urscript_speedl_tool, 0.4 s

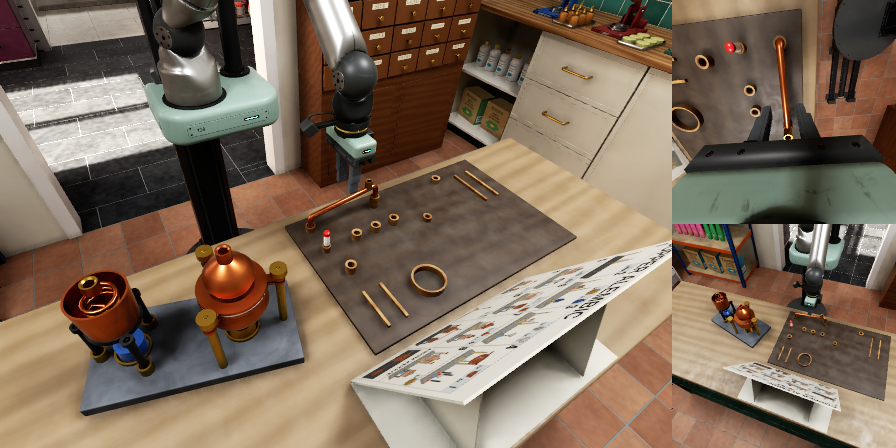R 41 477 630, 0 100 0, -51 0 86, 35. Base. Camera 588, 2 69 72, 100 -4 0

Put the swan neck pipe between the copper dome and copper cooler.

speedl(in_tool([0.001, 0.002, 0.010, 0.00, 0.00, -0.02]), a=5)
rq_move(174)
set_base([0.000, 0.000, 0.000])
